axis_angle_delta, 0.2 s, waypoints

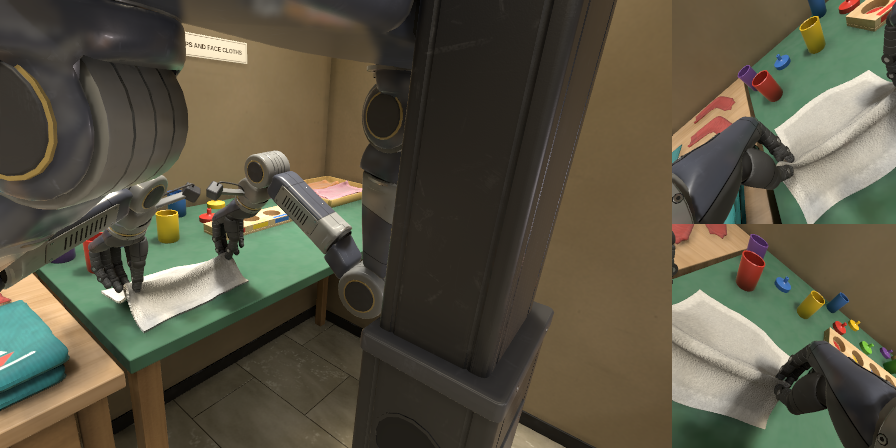R 463 -160 59, -4 5 -100, 100 -1 -4, 1, tips 16 43 122, 21 60 126, 4 58 126, -13 52 122, -28 54 109. L 461 42 63, -5 -4 -100, -100 1 5, 5, tips 12 -38 125, 21 -53 126, 4 -62 125, -13 -50 122, -27 -53 109. Base. Camera -198 297 417, 58 -74 -33, -77 -63 7

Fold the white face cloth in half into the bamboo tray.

right position: 0.2 0.0 -0.6; rotation: 0.04 1.00 0.01 0.3; gripper: 0.0; thumb: 0.0 0.3 -0.1; index: 0.0 -0.8 -0.3; middle: 0.0 -0.3 -0.1; ring: 0.0 0.0 0.0; little: 0.0 0.0 0.0
left position: 0.1 0.0 -0.6; gripper: 0.0; thumb: 0.3 -0.4 -0.1; index: 0.0 0.6 -0.2; middle: 0.0 0.1 0.0; ring: 0.0 0.0 0.0; little: 0.0 0.0 0.0
base: 0.0 0.0 0.0
